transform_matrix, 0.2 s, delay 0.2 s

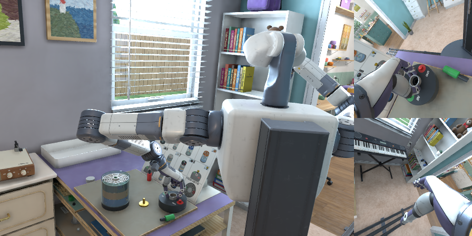R 606 -179 490, 0 0 -100, 100 0 0, 96, tips 15 -12 123, 21 106 124, 4 106 125, -13 107 122, -28 104 102. L 343 280 68, 0 -1 -100, -11 99 -1, 31, tips 15 -23 125, 24 -68 125, 7 -69 125, -10 -40 66, -21 -39 59. Camera -760 261 710, 97 2 -26, 4 -100 7
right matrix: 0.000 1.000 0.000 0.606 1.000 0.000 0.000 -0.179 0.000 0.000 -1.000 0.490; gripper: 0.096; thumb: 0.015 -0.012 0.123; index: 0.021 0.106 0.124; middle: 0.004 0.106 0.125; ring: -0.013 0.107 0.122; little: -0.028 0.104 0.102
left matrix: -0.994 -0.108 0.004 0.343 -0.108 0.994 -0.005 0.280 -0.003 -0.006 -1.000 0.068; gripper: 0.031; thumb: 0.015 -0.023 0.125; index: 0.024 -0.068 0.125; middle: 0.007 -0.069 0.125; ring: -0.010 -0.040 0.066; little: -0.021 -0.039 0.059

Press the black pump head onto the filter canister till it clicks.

right matrix: 0.001 1.000 0.000 0.606 1.000 -0.001 0.000 -0.179 0.000 0.000 -1.000 0.490
left matrix: -0.993 -0.120 0.004 0.342 -0.120 0.993 -0.005 0.281 -0.003 -0.005 -1.000 0.075; gripper: 0.015; thumb: 0.016 -0.039 0.120; index: 0.023 -0.062 0.123; middle: 0.006 -0.060 0.123; ring: -0.010 -0.040 0.061; little: -0.020 -0.039 0.056
